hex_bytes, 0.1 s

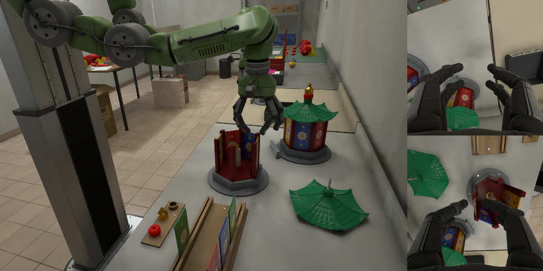R 126 292 645, 1 100 1, -93 1 36, 23, tips 18 -20 146, 18 19 146, -18 51 146, -18 -51 147. L 170 292 1005, 6 100 -4, 56 0 83, 44, tips 18 30 147, 18 -30 146, -18 -30 147, -18 30 147. Base. Camera 473, -3 43 90, 100 6 0

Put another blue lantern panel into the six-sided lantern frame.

97680980D8018097F3D09800800800800800800800800800800800800800800800800800800A68800800800800800800800800800800800800800800800
